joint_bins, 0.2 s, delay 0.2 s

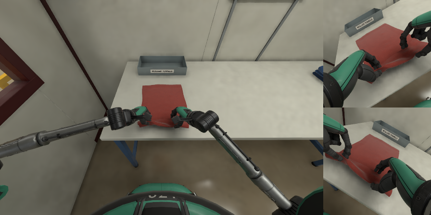R joints 6 28 -29 120 17 -61 37, 437 -68 837, 5 29 -96, 99 14 9, 38, tips 15 20 125, 23 74 125, 6 73 125, -10 41 66, -22 39 59. L joints 48 53 -75 120 23 -53 76, 434 70 840, 0 -28 -96, -99 12 -4, 2, tips 16 -39 123, 23 -56 125, 6 -57 124, -10 -43 56, -22 -42 51. Torso joints 290. Base. Head 0 46. Camera 114 0 1340, 64 0 -77, 0 -100 0

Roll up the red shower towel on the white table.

129 128 128 128 130 128 127 102 128 128 128 128 128 128 128 128 128 128 128 128 128 128 128 129 129 129 129 129 128 127 0 128 128 128 128 128 128 128 128 128 128 128 128 128 128 128 128 128 128 128 128 128
